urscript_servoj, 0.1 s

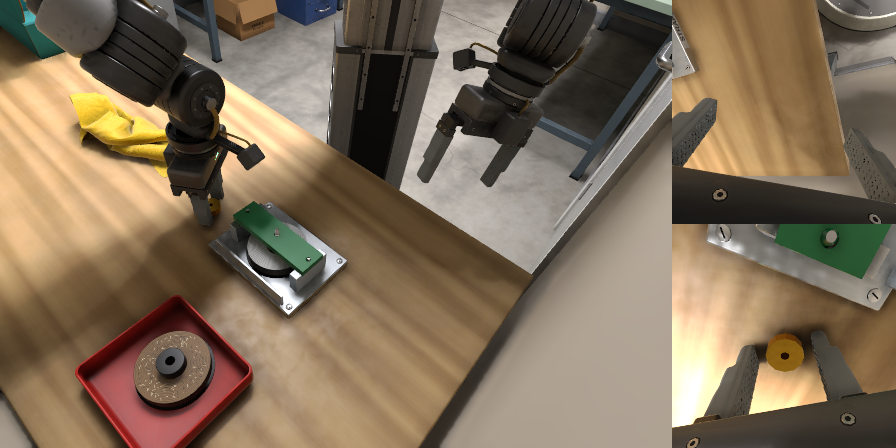R joints 55 46 -117 108 -44 -37 -119, 298 -310 15, 0 0 -100, 99 -16 0, 46. L joints -12 1 -32 122 8 -95 39, 319 59 117, 18 -24 -95, -26 92 -28, 110. Torso joints 925. Camera 746 -163 514, -64 8 -77, 3 100 8
servoj([0.9669, 0.7974, -2.0350, 1.8774, -0.7670, -0.6400, -2.0752]) # right
rq_move(148) # right
servoj([-0.2121, 0.0175, -0.5640, 2.1295, 0.1450, -1.6541, 0.6865]) # left
rq_move(0) # left
set_torso([0.925])

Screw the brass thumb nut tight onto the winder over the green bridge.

servoj([0.9671, 0.7982, -2.0349, 1.8773, -0.7664, -0.6396, -2.0761]) # right
rq_move(240) # right
servoj([-0.2118, 0.0171, -0.5642, 2.1291, 0.1450, -1.6550, 0.6867]) # left
